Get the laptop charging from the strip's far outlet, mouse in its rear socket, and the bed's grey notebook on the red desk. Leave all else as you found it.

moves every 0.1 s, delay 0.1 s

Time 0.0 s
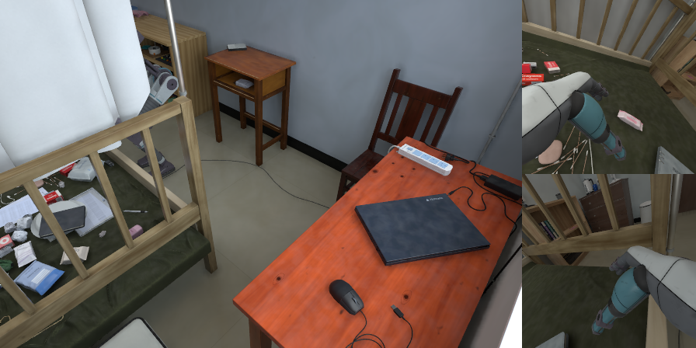C539 R095783811455564438420501560119t521486652i530630654m506630655e252750862 L141763641446563556564488576119t521513652i530370654m506370654e294754666

hold
Ri499500500m500498500
Ri497500500m500476498
Ri494500500m501446482
Ri493500499m502435454
Rm502455449
Rm502481465
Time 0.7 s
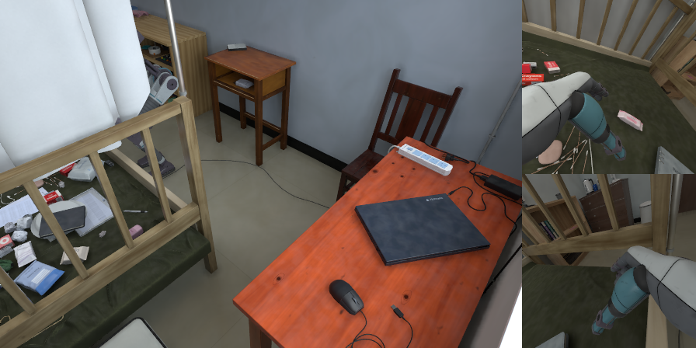C539 R095783811455564438420501560089t521486652i523627654m507564621e252750862 L141763641446563556564488576119t521513652i530370654m506370654e294754666

hold
Rm500498492
Rm500500495
Li499500500m500502500
Li497500500m500524498
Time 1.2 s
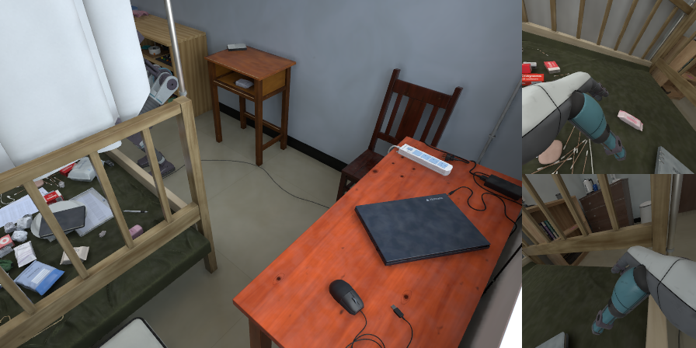C539 R095783811455564438420501560083t521486652i522626654m508554594e252750862 L141763641446563556564488576119t521513652i530370654m506370654e294754666

Li494500500m500554482
Li493500499m502565454
Lm503545449
Lm502518465
hold
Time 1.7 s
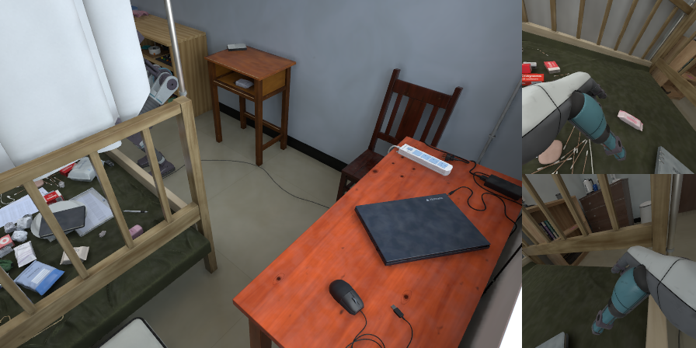C539 R095783811455564438420501560083t521486652i522626654m508554593e252750862 L141763641446563556564488576085t521514652i522374654m508443605e294754666

Lm500502492
Lm500501495
R502501496501498500500 L498502505499502500500
R505503489504495499500 L495506513497505499500
R509505480507491498500 L491511523494508498500
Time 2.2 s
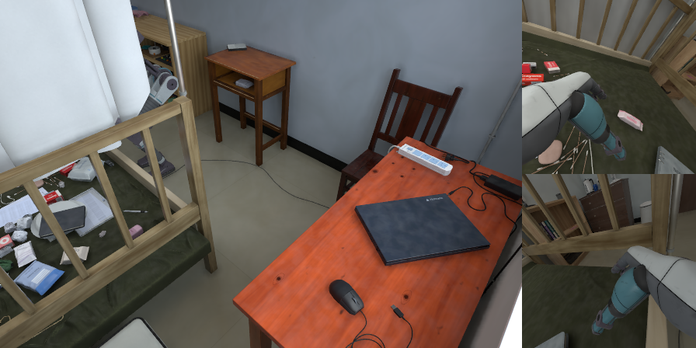C539 R096783810456565438419501558083t521486652i522626654m508554593e251749863 L140763643447564556566489575083t521514652i522374654m508446593e294754666

R513506472509488497500 L487515532492512498500
R515508468511486496500 L484517538491514498500
R516509466512485496500 L484517539491515498500
R516508466512485496500e475488520 L484518539491515498500
R516508466511485496500 L484518539491515498500
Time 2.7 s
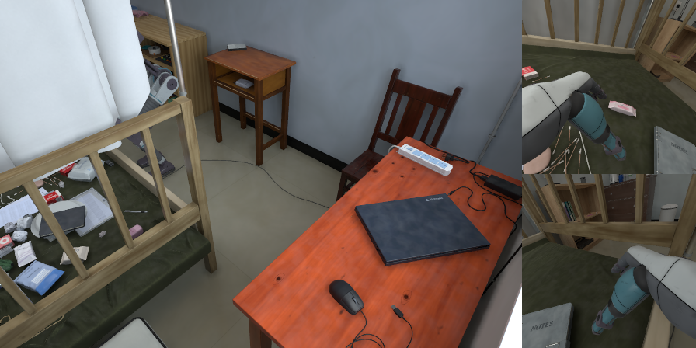C539 R103788794474578444408497538083t521486652i522625654m508554593e243745871 L134772661462574556581497559083t521514652i522374654m508446593e287753665

R515508466511484496500 L484518540491515497500
R515508465511484496500 L485518540491515497500
R515507465511485496500 L484517539491514498500
R516508465511485496500 L484518540491514498500
R514507470510487497500 L485518540491515498500
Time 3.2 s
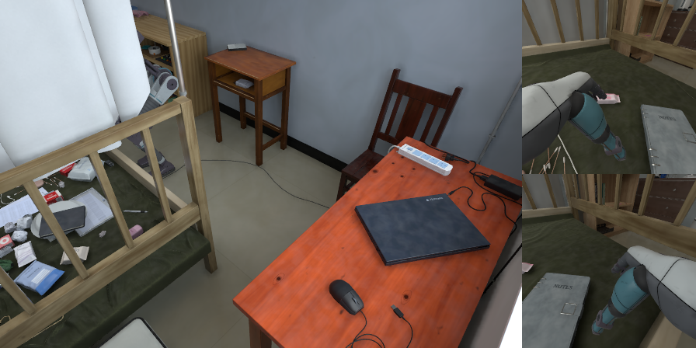C539 R112792777493590457401498511083t521486652i522625654m508554593e227742875 L127782681480584550593501536083t521514652i522374654m508446593e275751667

R511506476508489498500 L485518540491515497500
R506503485505493498500 L485518540490515497500
R503501494 L484517541490514498500
L487515535492512498500
L490511527494510499500e479493504
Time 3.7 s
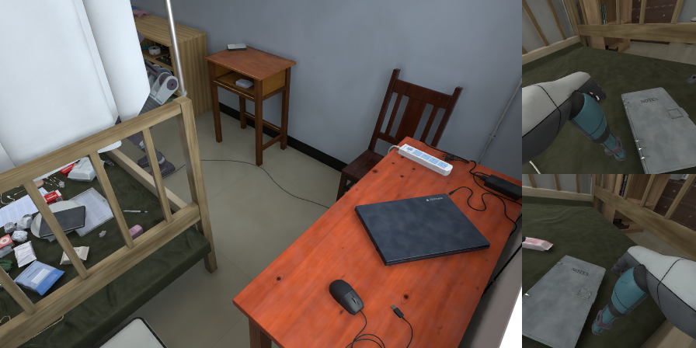C539 R116795768501594466400500498083t521486652i522625654m508554593e220741875 L119792702496592538600501510083t521514652i522374654m508446593e261748671

L494507516497506499500
L497503506
L500501501500500500500
hold
Ri500499500 Li500501500
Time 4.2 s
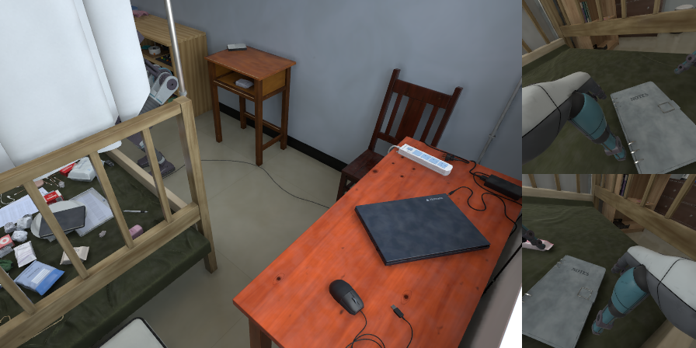C539 R116794768501594466400500498083t521486652i522625654m508554593e220741875 L117795708499594534600500502083t521514652i522374654m508446593e257747672

R499505499t500503501i500496500 L499505500t500497501i500504501
R498512496t500507501i499495500e498503496 L499512501t500493501i500505500
R497522494t500510501i499499499 L498522503500501500500t500490501i499501499
R496530492499500500500t500505501i500499499m500500499 L497530503t500495502i500502500m500500499
R496534493t500517503i501485500m500500496 L497533503t500483503i501515500m500500496
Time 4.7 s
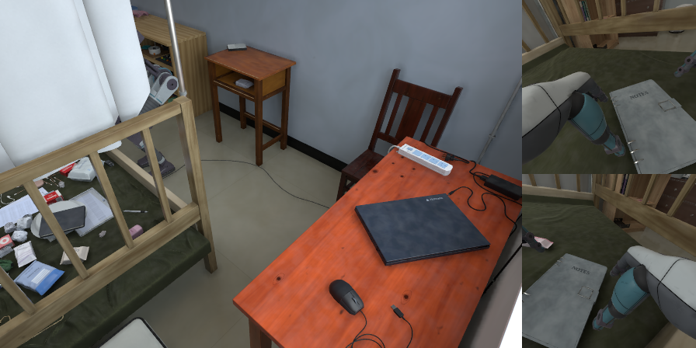C539 R115801767501594466400500498069t522495653i521614657m508554593e220744871 L117801709500594534600500502069t522505653i522386657m508446593e256748674

R498532494t500501500i500508498m500500499 L499532503t500498500i500493498m500499500
R499527496t500504500i500507499 L500526502t500498500i500493499m500500501
R500522497t501518500i501489501m500500498 L500520502t500483500i500511500m500500498
R500516498t500496499i500503499m500500501 L500514501t500504498i500497498m500500501
R500511500t500508500i500492500m500500499 L500511501t500495500i500504500m500500499
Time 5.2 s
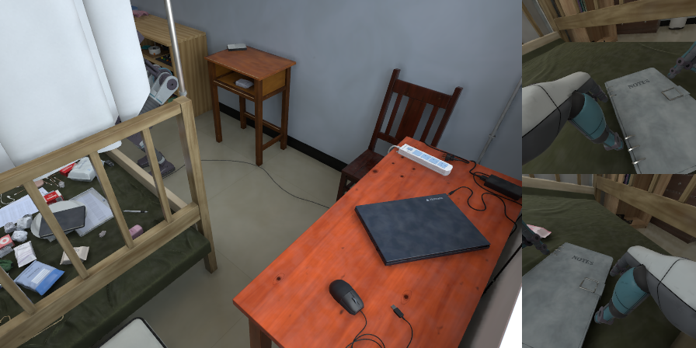C539 R114815764501594465400500498049t522511655i522606658m508554590e222748865 L116815710500594534600500501049t521490655i522395658m508446591e255749678

R500506500t499487498i499513497m500500502 L500506500t500513498i499487497m500500502
hold
Rt500490499m500500502
Li500497500
hold
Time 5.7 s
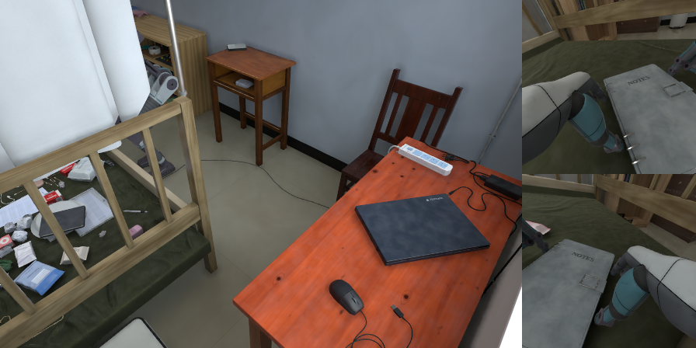C539 R114818764501594465400500498069t521497653i521619655m508554593e222748865 L116817710499594534600500502069t521503653i521381654m508446593e255749679

R500500497 L500500503
R500500492e498503495 L500500509
R501500489e497504493 L500500512
R501500489e498504493 L500500511
R501500489 L500500511
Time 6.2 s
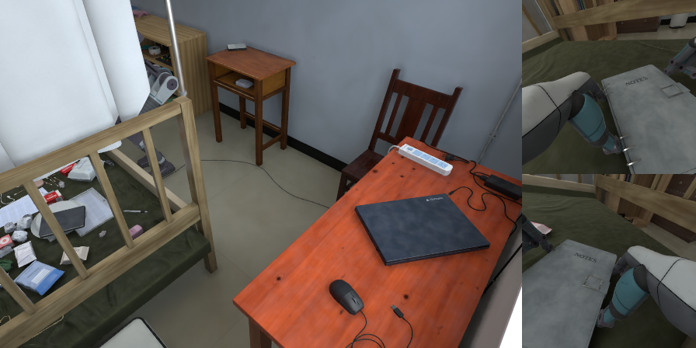C539 R114818761501594466400500498070t518497653i519620654m508554593e221749863 L116817713499594534600500502070t518503653i519380654m508446593e255750680

R500500490t505500500i503499500 L499501512i503501500
R501494491t507500500 L499495512t506500501i504502501
R501485491i504499501 L500486511t508499501i505502501
R502472490t507503501i503496501 L502473510t507496501i504506501
R505461489499498501500i503495501m500500499 L506461508501501501500t506496501i503506502m500500499
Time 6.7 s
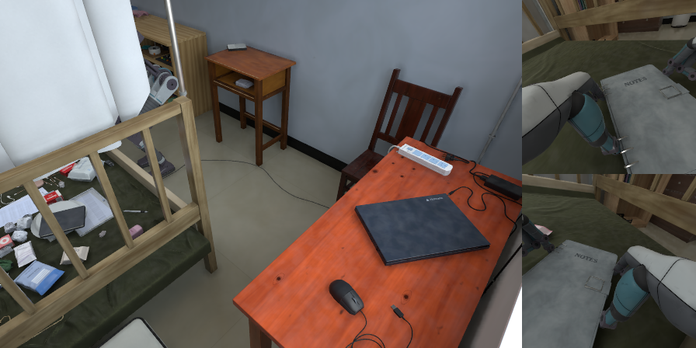C539 R115813760501594466400500499069t514497652i518619654m508554593e221749863 L117812713499594533600499504071t515504653i518378653m508446593e256750680

R513461485499495500500t507505502i503493502m500500496 L517461504501498501500t506494501i503508502m500500496e520503488
R523469480500492500500t508506502i503493502 L531469500501496501500
R531478476500490500500m500500496e493493510 L542479496501494500500m500500496
R534482474499489499500i503493501m500500496e494494509 L546483495501494500500t507494502i503509502m500500496
R535484473499488499500e494495506 L547485495501493500500
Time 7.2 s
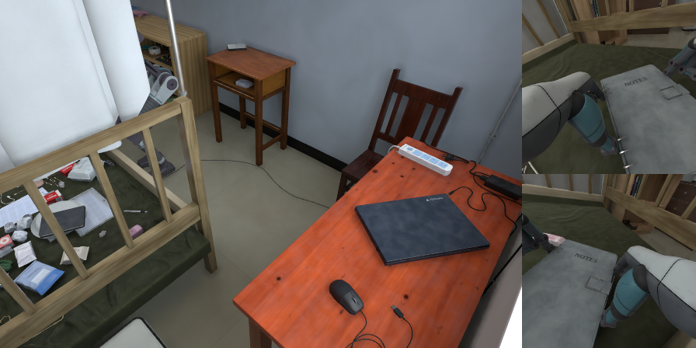C539 R126798754503594466401500489067t514499653i518618654m508554587e221746868 L133798707495594533599500516071t514503652i518379653m508445587e275754674

R535485473499488499500m500500496e495496504 L547485495501493500500m500500496
R536486473499488499500e494496503 L547486495501494500500
R536486472499488499500e493497502 L546485496501494500500
R537486472499488499500 L546485496501493500500
R537485472499488499500 L546486496501493500500
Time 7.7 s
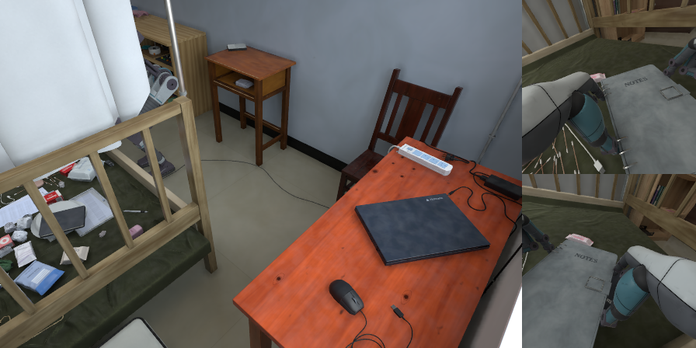C539 R142792744509594467404500472066t513500653i518618654m508554584e221744870 L157791698489594531594500533071t513503652i518379653m508445583e301757672

R538485471499488499500 L546486496501494501500
R538485471499487499500 L545486496501494501500
R538486471499487499500 L545485496501494500500
R539486471499488499500 L544485497501494500500
R540486471500488499500e488504490 L544486497501494500500
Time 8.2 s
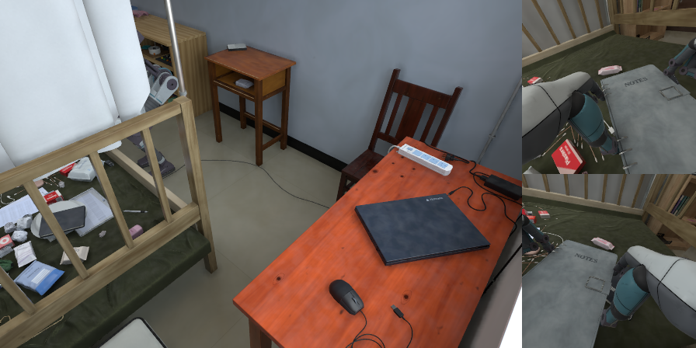C539 R159785733514594469410499457066t513500653i518618654m508554583e220745868 L182784690484594529587500548071t513503652i518379653m508446583e327755674

R540486471500487499500e486505489 L544486497501494500500
R540485470499487498500 L543486496501494500500
R541486471499487498500 L543486497501494501500
R537487473499488499500 L537487498500495501500
R531491478499490499500 L527489501500497501500e528486501
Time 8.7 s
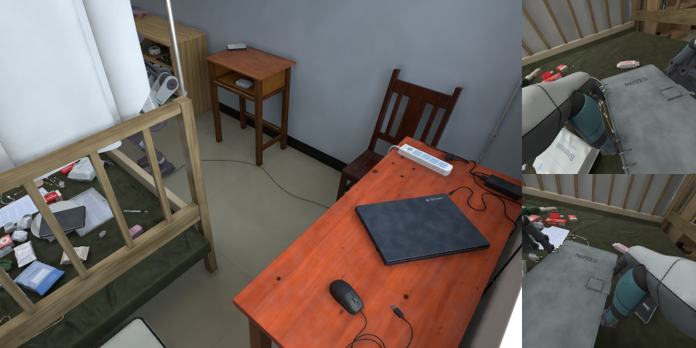C539 R176778722519594472418500442066t513500653i518618654m508554583e217748863 L206778684479594526578500562071t512503652i518379653m508446583e352748677

R522494483 L514493504501500500500
R514497489500495498500 L503496507501502500500
hold
L495498509
hold
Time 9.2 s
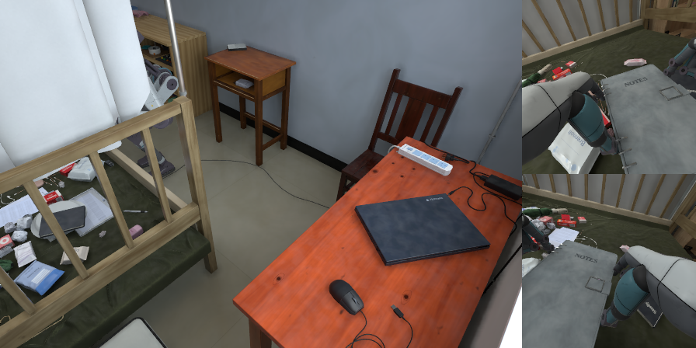C539 R180777719521594473420500440066t512500653i518619654m508554583e216749861 L211776682479595525576499565071t512503652i518378653m508446583e356746677

R508498493 L495497509
R508495493e499499496 L495494509e497500504
R507490493e503495494 L494489508e497497509
R507485493499497500500e505491494 L494484509e496493510
R508482493e505488494 L495481509e496489508
R508478494e504486494 L495478509500504502500e497486507
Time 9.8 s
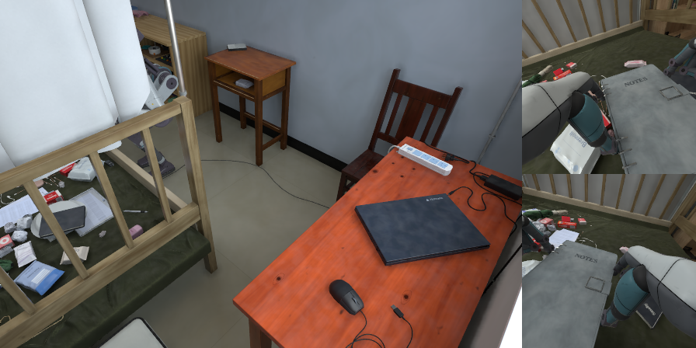C539 R179772719520594473420499440066t512500653i518618654m508554583e219746860 L210771682479594525576499565071t512503652i518378653m508446583e356743682

R508474493e502485493 L495474509e496485506
R507473493e501485492 L494471509e494485504
R507474493e501484493 L494472509e494484503
R508477493e500483494 L495476509e495483503
R508479493e500483495 L495478509e496483502
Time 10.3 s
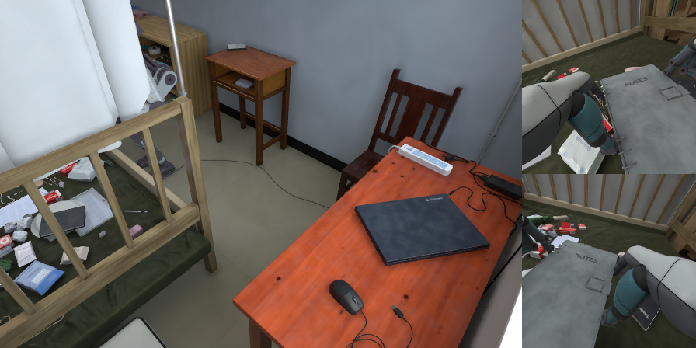C539 R179758719520594472420499440066t512500653i518618654m508554583e221737858 L210758682478594525576500565071t512503652i518378653m508446583e355734685

R508479494e500483495 L495478509e496483502
R508478494e499483495 L495476509e496483501
R508478493e499483495 L495477509e496483501
R507478493e499483495 L494477509e496482500
R507478493e499482495 L494477509e496481501
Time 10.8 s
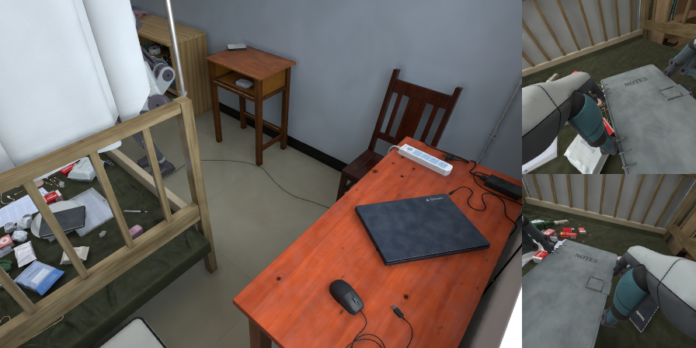C539 R179747718520594472420499440066t512500653i518618654m508554583e222727857 L210747682478594525576500565071t512503652i518378653m508446583e354725687

R508477493e499481495 L495476509e496481501
R508478493499496499500e499481496 L495476508e497480501
R508477493e499480496 L495476508e497480500
R507477493e499480496 L494477509e497479500
R507477494500497500500e498479496 L494476509e497479500
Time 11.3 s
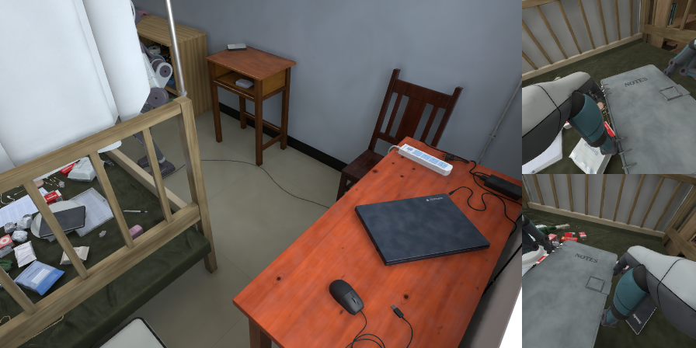C539 R179735718520594472420499439066t512500653i518619654m508554583e223716856 L210735681478594525576501565071t512503652i518378653m508446583e353714688

R508477494e498479496 L494475509500504502500e497479500
R508478494e498479496 L495476509e498479500
R508478493e499479496 L495477509e497479501
R507478493e499478496 L495477509e496478501
R507476493e499477496 L495476509e497478501
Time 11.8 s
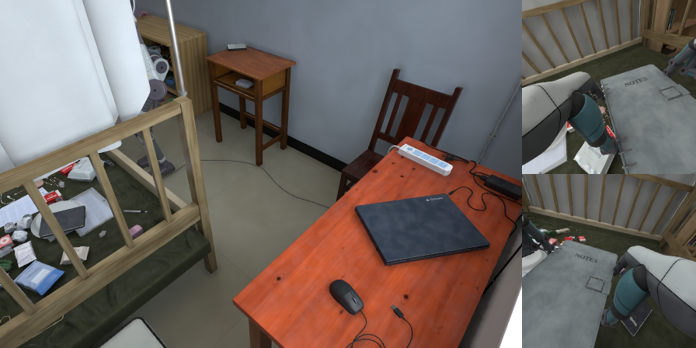C539 R179723718519594472420498440066t512500653i518619654m508554583e224705855 L209723681478594524576501565071t512503652i518378653m508446583e353703690

R507476494e499477497 L495475509e497477501
R508478494e500477497 L495476509e497477501
R508479494e500477497 L495478509e498477501
R509479494e500477497 L495478509e498478502
R509480494e501478497 L496479510e498478503
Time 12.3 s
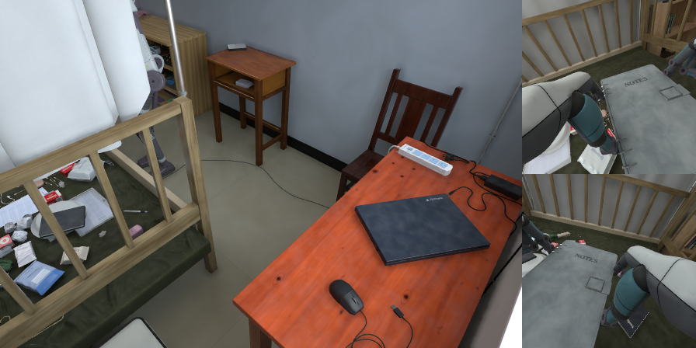C539 R178711718519594472420498440066t512500653i518619654m508554583e225693855 L209711681477594524576502565071t512503652i518378653m508446583e353691692

R510484495e502479498 L497482510e499479503
R510489495e503480499 L497487511501503500500e500480504
R510494496e503486498 L498493511e499486504
R511498496501496498500e502493498 L498498511502504500500e499494504
R512505497 L499504512
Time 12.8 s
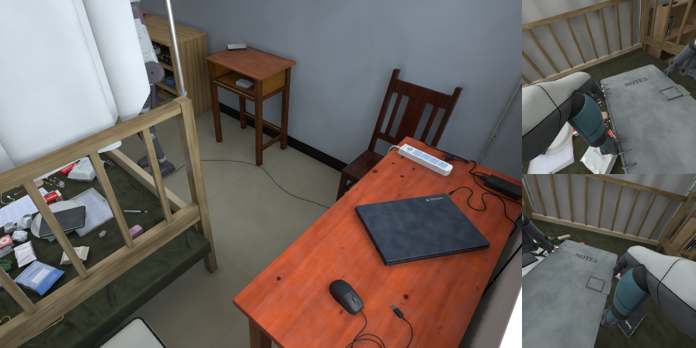C539 R179704718519594472420498439066t512500653i518619654m508554583e227684855 L210704682478594524576501565071t512503652i518378653m508446583e354682695

R509501494500497499500 L495499510
L494498509500503501500
hold
hold
hold
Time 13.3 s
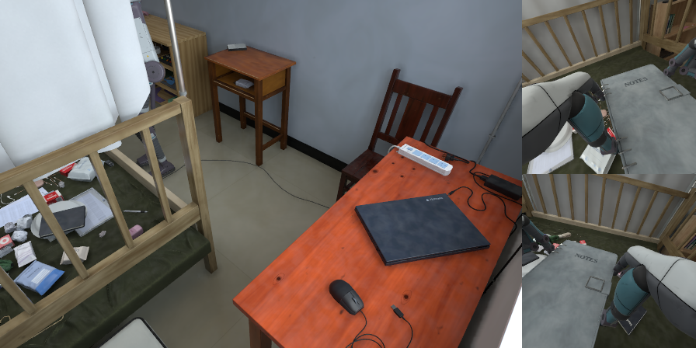C539 R180705719520594473420500439066t513500653i518619654m508554583e228684855 L211705682479594525576499565071t512503652i518378653m508446583e354683695

B500501502
B501504506
B502506510
B503509513
B503511517
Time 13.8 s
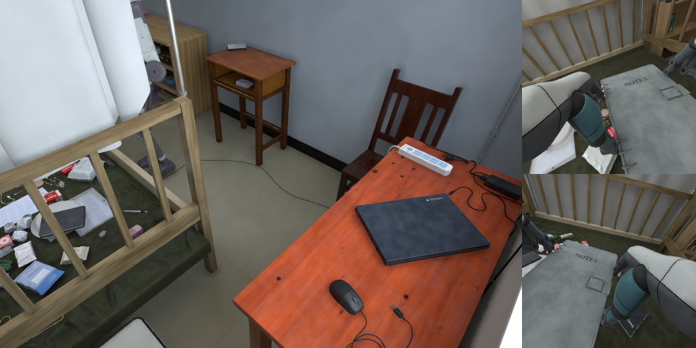C539 R182705714521594473422500437066t513500653i518619654m508554583e227684852 L214705678478595525574500567071t512503652i518378653m508446583e357683695

B504513521
B504515524
B505518527
B505520531
B506522534
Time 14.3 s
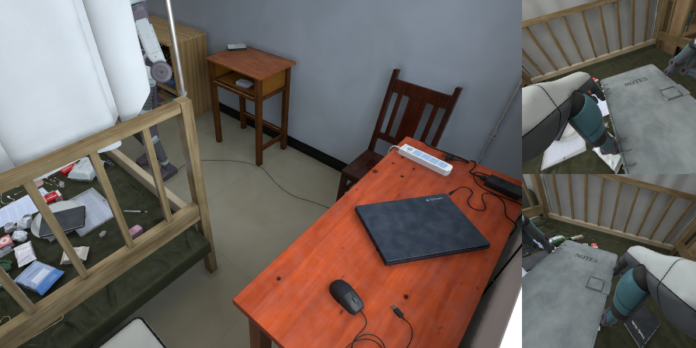C539 R192705697523594475428500431066t513500653i518619654m508554583e224684838 L227705664476595522568500574071t512503652i518378653m508446583e368683693

B507524537
B507526540
B507527543
B507529546
B508531549
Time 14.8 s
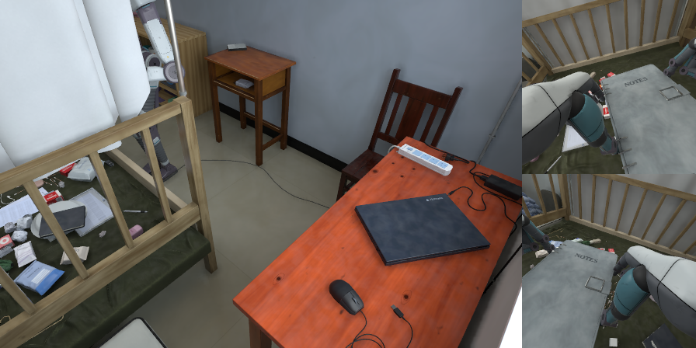C539 R211705670527594479439500421066t513500653i518619654m508554583e222684815 L250705643473594519556500583071t512503652i518378653m508446583e385683693

B508533551
B509534553
B509536556
R510499497 B509537558
B509538559
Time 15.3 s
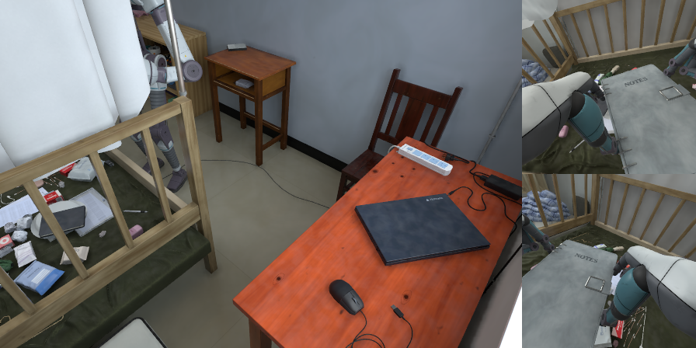C539 R242705640530594485456500410066t513500653i518619654m508554583e224684784 L286705621470594513539499592071t512503652i518378653m508446583e409683697

B510539561
B510540562
L491498505 B510541564
B510542564
B510542565
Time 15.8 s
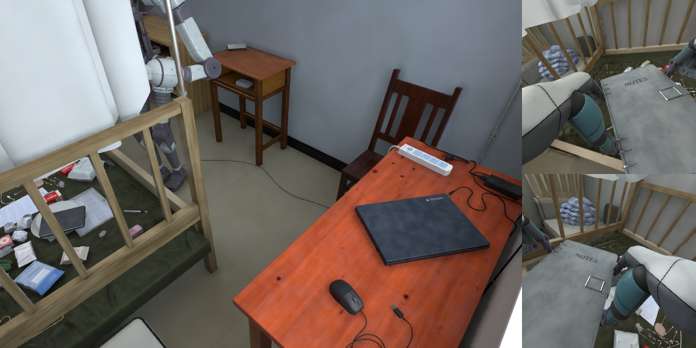C539 R284705614533594492478500403066t513500653i518619654m508554583e234684750 L331705605468594506517499599071t512503652i518378653m508446583e434683707

B510542566
B510543567
B510543567
B510543566
B511542566
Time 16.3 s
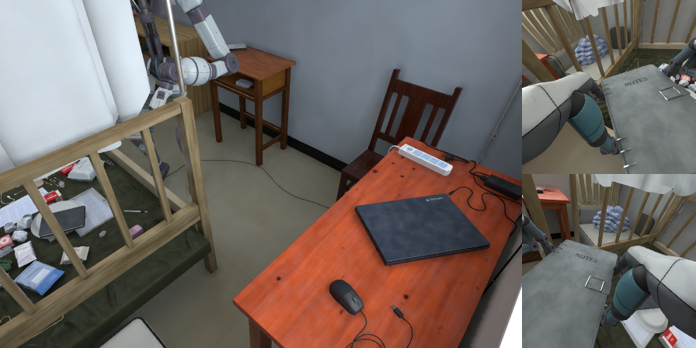C539 R335705597534594500502500400066t513500653i518619654m508554583e253684717 L383705600467594498493499600071t512503652i518378653m508446583e457683724

B511542566
B510542565
B510542564
B510541563
B509540562
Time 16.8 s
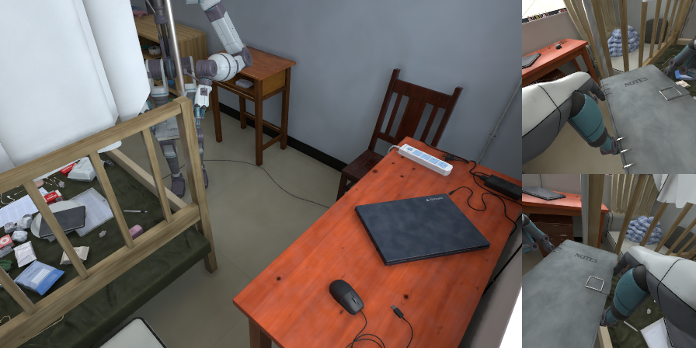C539 R386705593533594508525500403066t513500653i518619654m508554583e279684691 L432705607469594490469500595071t512503652i518378653m508446583e476683745

B509538560
B509537559
B509536557
B509536555
B509534553
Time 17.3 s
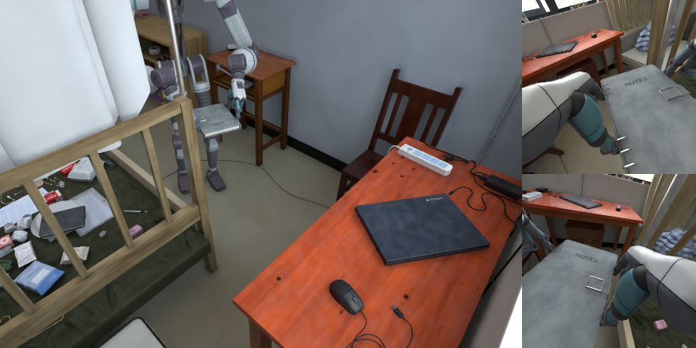C539 R432705600530594515545500411066t513500653i518619654m508554583e307684673 L474705624471594484450500587071t512503652i518378653m508446583e487683767

B509532550
B508530548
B507529545
B507527542
B507525539
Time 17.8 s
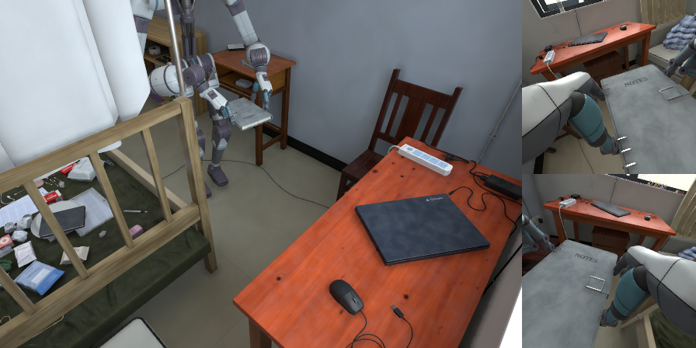C539 R467705613527594520560500420066t513500653i518619654m508554583e332684663 L504705643474594479436500577071t512503652i518378653m508446583e493683786

B506523536
B506522533
B505519530
B505517527
B504515523
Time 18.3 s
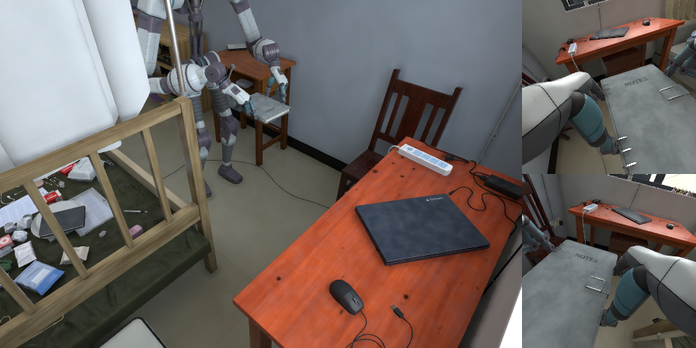C539 R490705625525594523569500427066t513500653i518619654m508554583e349684658 L524705659477594476427500569071t512503652i518378653m508446583e495683800

B504512519
B503510516
B502508512
B501505508
B501503505
